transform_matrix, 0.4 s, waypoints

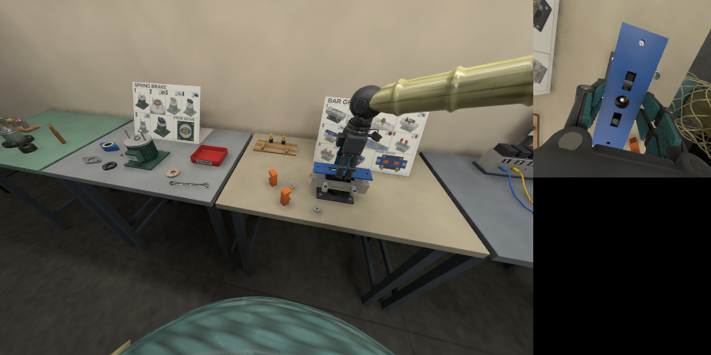R 683 -127 129, 1 0 -100, -100 -2 -1, 59. Base. Camera 131 20 532, 72 18 -67, 24 -97 0
matrix: 0.023 -1.000 0.010 0.683 -1.000 -0.023 0.000 -0.127 0.000 -0.010 -1.000 0.129; gripper: 0.059
base: 0.000 0.000 0.000

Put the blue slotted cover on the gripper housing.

matrix: 0.023 -1.000 0.010 0.683 -1.000 -0.023 0.000 -0.127 0.000 -0.010 -1.000 0.118; gripper: 0.050
